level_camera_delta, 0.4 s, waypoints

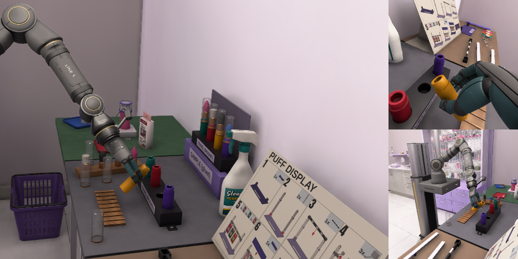R -108 528 1148, 48 86 18, 34 1 -94, 23, tips 12 21 104, 18 57 105, 4 58 105. Base. Camera 623, 3 32 95, 100 -9 0

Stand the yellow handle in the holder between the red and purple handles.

R548486499519498445485t501510497i500493498m500497499 B500500500
